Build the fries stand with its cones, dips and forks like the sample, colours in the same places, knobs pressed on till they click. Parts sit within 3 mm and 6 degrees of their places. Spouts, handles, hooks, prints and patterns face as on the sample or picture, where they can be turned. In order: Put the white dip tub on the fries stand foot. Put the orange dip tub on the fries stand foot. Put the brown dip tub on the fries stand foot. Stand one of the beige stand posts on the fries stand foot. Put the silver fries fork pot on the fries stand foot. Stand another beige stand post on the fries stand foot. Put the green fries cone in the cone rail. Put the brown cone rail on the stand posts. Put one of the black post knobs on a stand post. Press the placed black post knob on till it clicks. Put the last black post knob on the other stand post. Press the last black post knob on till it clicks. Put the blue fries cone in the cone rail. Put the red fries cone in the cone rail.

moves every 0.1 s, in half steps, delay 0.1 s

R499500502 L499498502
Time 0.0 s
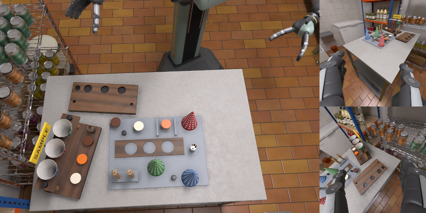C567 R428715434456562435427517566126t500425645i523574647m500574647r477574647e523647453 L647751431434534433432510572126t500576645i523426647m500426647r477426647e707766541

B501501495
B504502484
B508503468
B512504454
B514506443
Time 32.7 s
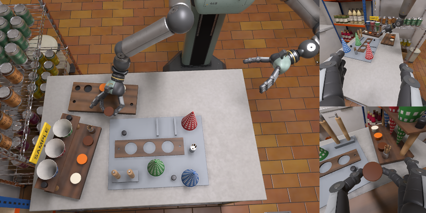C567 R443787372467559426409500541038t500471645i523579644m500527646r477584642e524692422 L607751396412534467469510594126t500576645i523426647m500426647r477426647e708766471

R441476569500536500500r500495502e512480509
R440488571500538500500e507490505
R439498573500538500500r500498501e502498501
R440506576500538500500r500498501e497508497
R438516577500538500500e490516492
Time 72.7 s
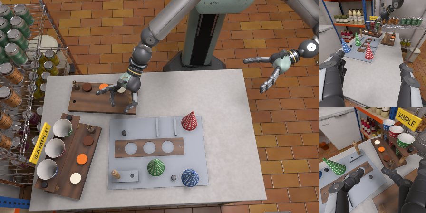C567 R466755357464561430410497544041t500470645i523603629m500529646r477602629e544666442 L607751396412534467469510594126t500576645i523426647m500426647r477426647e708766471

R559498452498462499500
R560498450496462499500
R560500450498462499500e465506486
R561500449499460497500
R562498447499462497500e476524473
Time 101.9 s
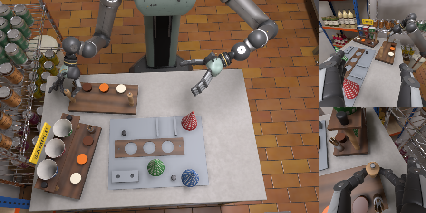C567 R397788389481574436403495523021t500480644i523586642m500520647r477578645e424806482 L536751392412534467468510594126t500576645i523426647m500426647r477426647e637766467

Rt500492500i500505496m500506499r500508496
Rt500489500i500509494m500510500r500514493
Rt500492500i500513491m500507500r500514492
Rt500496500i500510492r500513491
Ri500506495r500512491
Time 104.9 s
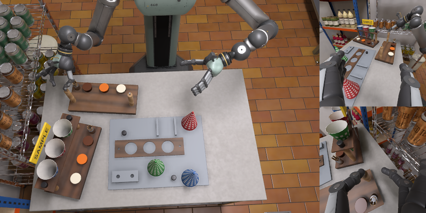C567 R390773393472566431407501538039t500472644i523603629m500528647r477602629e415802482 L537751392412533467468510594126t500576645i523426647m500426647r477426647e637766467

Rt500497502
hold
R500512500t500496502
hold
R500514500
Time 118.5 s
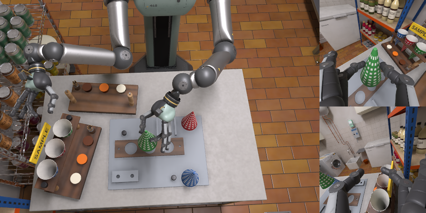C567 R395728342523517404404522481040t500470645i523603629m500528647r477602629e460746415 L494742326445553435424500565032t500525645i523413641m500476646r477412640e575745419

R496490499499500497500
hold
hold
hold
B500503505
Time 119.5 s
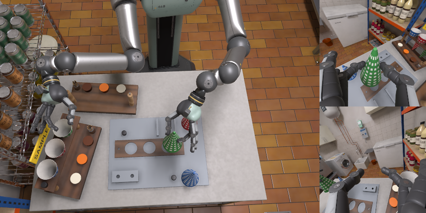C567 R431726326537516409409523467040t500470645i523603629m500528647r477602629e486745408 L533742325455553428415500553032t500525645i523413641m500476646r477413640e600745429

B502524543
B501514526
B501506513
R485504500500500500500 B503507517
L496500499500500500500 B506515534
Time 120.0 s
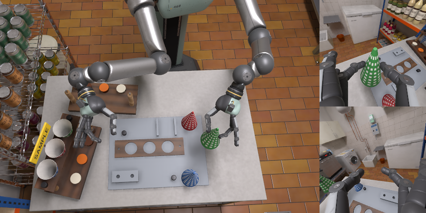C567 R458726319546515413413524458040t500470645i523603629m500528647r477602629e506745405 L559742328463553424410501544032t500525645i523413641m500476646r477413640e617745439

B508523550
L526500506 B510527557
B510528557
B508523547
B505515530
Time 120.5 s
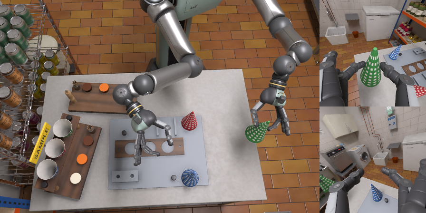C567 R516726309563516424422523441040t500470645i523603629m500528647r477602629e543745403 L614743338478553418403499526032t500525645i523413641m500476646r477413640e645745457

B502505512
hold
hold
hold
hold
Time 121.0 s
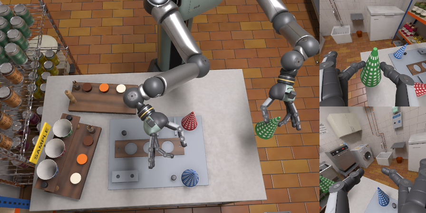C567 R518727308564516425424524440040t500470645i523603629m500528647r477602629e546745403 L615742339480553418403500524032t500525645i523413641m500476646r477413640e647745459

hold
hold
hold
hold
hold
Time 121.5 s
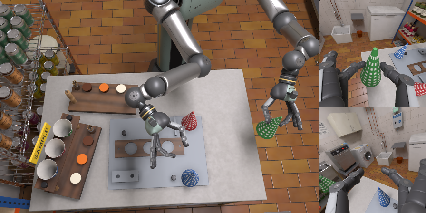C567 R519726308564516425424523440040t500470645i523603629m500528647r477602629e546745403 L616742339480553418403500524032t500525645i523413641m500476646r477413640e648745460

hold
R501494503500502500500
R501488498501504496500
R501482492501508492500
R501474486503514488500
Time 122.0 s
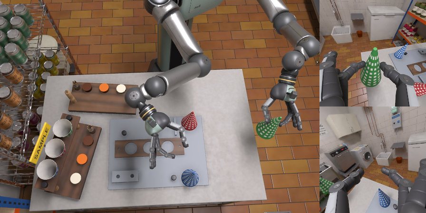C567 R519725307562514423422526442040t500470645i523603629m500528647r477602629e547743403 L616742339480553418403500524032t500525645i523413641m500476646r477413640e647745460

R501466481506518485500
R500460478507522481500
R499454476509524478500
R501448477509528476500
R499446480513530473500
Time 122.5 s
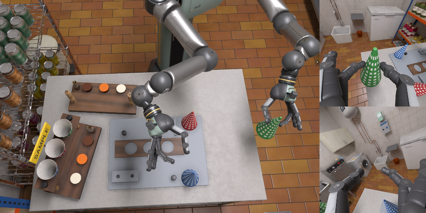C567 R518714299547510412419545461040t500470645i523603629m500528647r477602629e553731405 L616742339480553418403500524032t500525645i523413641m500476646r477413640e648745460

R502444484514530469500
R503442488517532468500
R503444497519534469500e531430531
R499450504521534468500e525426535
R491466507523536468500e520424536
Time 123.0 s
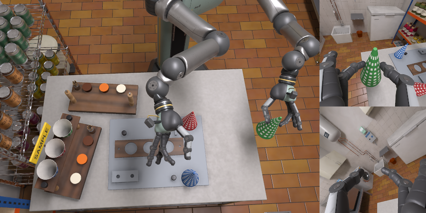C567 R518700296523514404431572494040t500470645i523603629m500528647r477602629e561712413 L617742339480553418403500524032t500525645i523413641m500476646r477413640e647745460

R476496506529536470500e509436527
R460532504534538474500e498446516
R445566502538540480500e487454506
R441590507543538483500e481462499
R445598515544536485500e475464492
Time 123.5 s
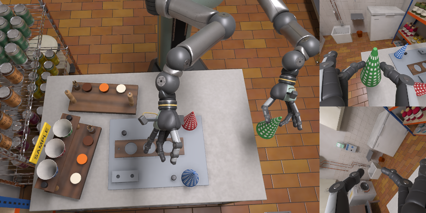C567 R507713297495542409455580540040t500470645i523603629m500528647r477602629e560697417 L617742340480553418403500524032t500525645i523413641m500476646r477413640e647745460

R459592523541534488500e476466495
R471586531540530490500e476468495
R483576538538526491500e476470495
R492568542537524493500e476472495
R502558539536518497500e475476492
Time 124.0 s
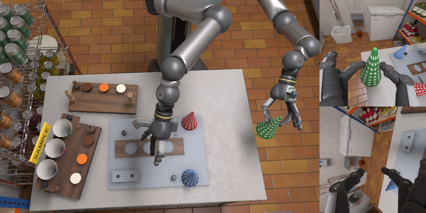C567 R500736305480572434478563575040t500470645i523603629m500528647r477602629e554688416 L616742340480553418403500524032t500525645i523413641m500476646r477413640e647745460

R509552538533510498500e478482491
R514546536530504501500e480488490
R515542532527500502500e480492490
R518534526523496502500e483496489
R513524522518496503500e487500489
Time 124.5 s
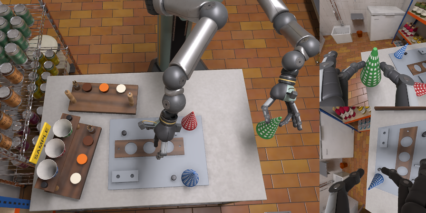C567 R503750313477587456481540590040t500470645i523603629m500528647r477602629e550684415 L617742339480553418403500524032t500525645i523413641m500476646r477413640e648745460

R509514516512496503500e490500492
R505506510506498500500
R502500505
hold
hold
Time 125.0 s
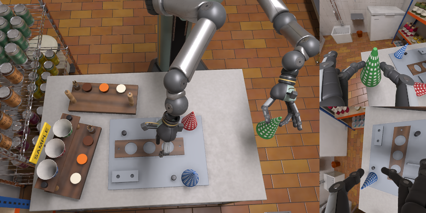C567 R505752315478589461479534592040t500470645i523603629m500528647r477602629e548683415 L616742339480553418403500524032t500525645i523413641m500476646r477413640e647745460

Rt500499501m500501500
Rt500490503m500510502
Rt500473504m500526503
Rt500462501m500539500
Rt500464498m500534498
Rt500477496m500523496
Rt500487497
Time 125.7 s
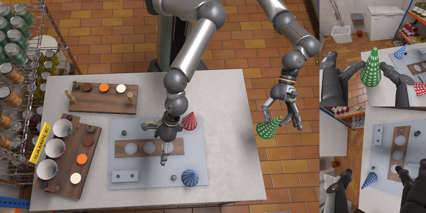C567 R505752315478589461479534592121t500431647i523603629m500570648r477602629e548683415 L616742339480553418403500524032t500525645i523413641m500476646r477413640e647745460

Rt500492498
hold
Rt500501499m500497500 L499498504
R495494507t500507499m500493500 L496498505
R490492509502500501500t500510499m500491500 L489498506e485510494
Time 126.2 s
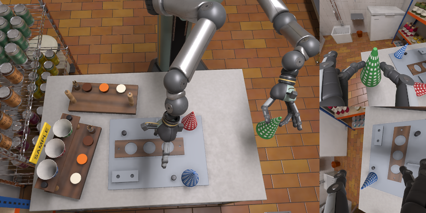C567 R504752316478589461479534592125t500428646i523603629m500570647r477602629e548683415 L616742340480553418403500524032t500525645i523413641m500476646r477413640e647745459

R482486512503502499500t500510499m500490500 L482498508e481512493
R477486515503502497500t500509500m500490500 L478500506e480512492
R474492516503502497500t500508500m500489500 L477498508e480512492
R476502517505502498500t500507500m500489500 L473500509e481516495
R480512514505500498500t500506500m500489500 L476502508e481514495
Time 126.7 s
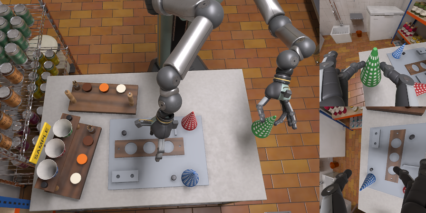C567 R498750319479591465481531593096t500441645i523603629m500554647r477602629e545681414 L610742341480553418403500524032t500525645i523413641m500476646r477413640e642749458

R485520511506500496500t500506500m500489498 L476502508e481514495
R487528510508502497500t500507499m500488493 L476504508e478518496
R491528507508502497500t500508499m500488489 L476504508e480516496
R493530506506502496500t500509500m500489487 L476504508e480514496
R493530506506504496500t500509497m500490490 L477506508e482514497
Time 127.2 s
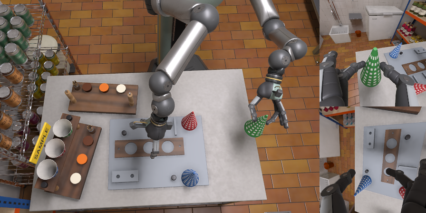C567 R495758320482594471483526595067t500450645i523603629m500535636r477602629e541682410 L603744342480553418403500524032t500525645i523413641m500476646r477413640e637754457

R495530507508502497500t500509493m500490494 L477506508
R496530505508502497500t500509491m500490498 L477508508
R496532505506502496500t500509488m500494499 L479510509
R498530506506502496500t500510489m500495500 L482510508
R499530504509502495500t500510493 L482512508
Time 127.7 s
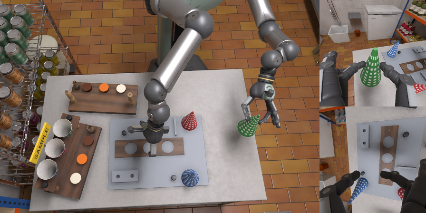C567 R494767321485596478487520597040t500465632i523603629m500523631r477602629e537686406 L598747343480553418403500524032t500525645i523413641m500476646r477413640e634758457

R499530504509502495500t500508497 L484512507
R497530503508502497500t500507499 L490510505
R499532504508502497500t500506500 L494504504
R499532504506504496500t500504500i500499501m500498499
R498532506507504494500t500500501i500500501m500499500
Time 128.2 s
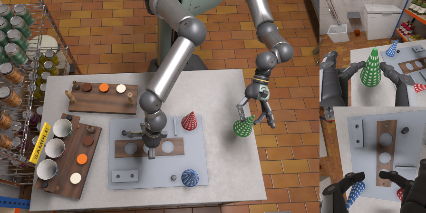C567 R493777321488598486490513599028t500475629i523603629m500521631r477602629e531690401 L595750344480553418403500524032t500525645i523413641m500476646r477413640e633760458

R499530504509502495500t500502500
R497530503508502497500t500501499i500499501m500497499r500499501 L500498504
R499530504506502496500t500502500i500499500m500501500r500501500
R500530504507502494500i500501499m500501500
R500530504507502494500i500503497
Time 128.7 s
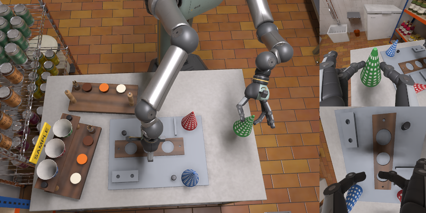C567 R493786321493599493492507599026t500477629i523600632m500520630r477603629e524694397 L595750344480553418403500524032t500525645i523413641m500476646r477413640e633760458

R499532504506502496500i500503498
R499532504506502496500i500504497
R499530504506502496500i500502498
R501532503506502496500
R499530502505502498500
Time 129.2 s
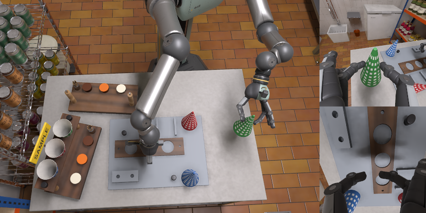C567 R493795321497600499495501600026t500477629i523601630m500521630r477602630e517700393 L595750344480553418403500524032t500525645i523413641m500476646r477413640e633760458

R500530504503500497500i500502498
R500530504503500497500
R500530504503502497500
R499524504503502497500
R500516504
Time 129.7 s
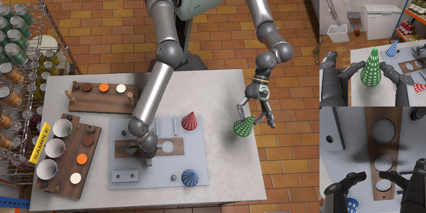C567 R493804321499600503496497600026t500477629i523600631m500521630r477602630e512707391 L595750344480553418403500524032t500525645i523413641m500476646r477413640e633760458

R500510504
hold
R503498503500500500500
hold
hold
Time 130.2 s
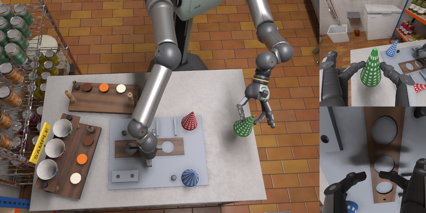C567 R493805321500600504496496600026t500477629i523600631m500521630r477602630e511708390 L595750344480553418403500524032t500525645i523413641m500476646r477413640e633760458

hold
R500496504
hold
R502496505 L502496505
R502496505
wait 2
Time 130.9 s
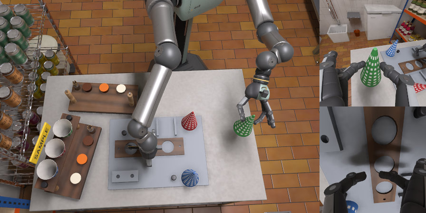C567 R493805322500600504496496600026t500477629i523600631m500521630r477602630e512708390 L595749344480553418403500524032t500525645i523413641m500476646r477413640e633760458

R502502505
R502510505
R502520505
R502526505
R502526505
R500522504
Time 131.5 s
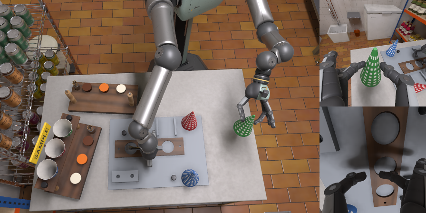C567 R493810322500600504496496600026t500477629i523600631m500521630r477602630e512711390 L595750344480553418403500524032t500525645i523413641m500476646r477413640e633760458

R500516504
R500512504
R502508505
R500504504
hold
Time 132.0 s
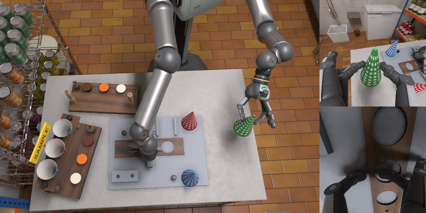C567 R493814322500600503496497600026t500477629i523600631m500521630r477602630e512714389 L595749344480553418403500524032t500525645i523413641m500476646r477413640e633760458

R500500504
Rt500502500i500502498m500499500r500501499
Rt500505500m500495500
hold
Rm500495500
Rt500503500m500495500
Rm500495500
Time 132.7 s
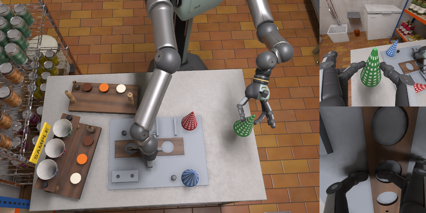C567 R493814322500600503496497600016t500482629i523600632m500516630r477601631e512714389 L595750344480553418403500524032t500525645i523413641m500476646r477413640e633760458

Rt500503500m500495500
Rt500503500m500495500
Rt500504500m500495500
Rt500499500m500499500
Rt500504498i500502499m500492495r500500499
Rt500509494i500499501m500484489r500497502
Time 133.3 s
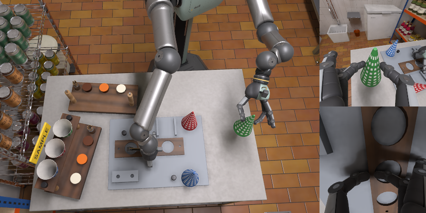C567 R493814322500600503496497600008t500484629i523600632m500510631r477601631e512714389 L595749344480553418403500524032t500525645i523413641m500476646r477413640e633760458

Rt500513492i500495504m500479485r500494505
Rt500512493i500494505m500481487r500495504
Rt500514492i500494505m500479486r500495503
Ri500494505m500478485r500495504
Rt500515491i500494504
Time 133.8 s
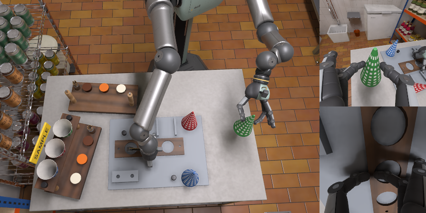C567 R493814322500600504496496600006t500485628i523595636m500509630r477594637e511714389 L595749344480553418403500524032t500525645i523413641m500476646r477413640e633760458

hold
R502498501i500495503m500478484r500496503
R502494501i500493504m500478483
R502488501
R502482501i500493504
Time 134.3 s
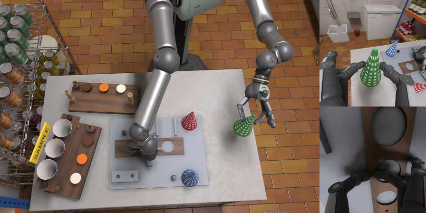C567 R493814322500600505496495600006t500485629i523590639m500509631r477591639e511713389 L595750344480553418403500524032t500525645i523413641m500476646r477413640e633760458

R501476503i500493504
R500470504i500493504
R500462504
R498452506
R494442509
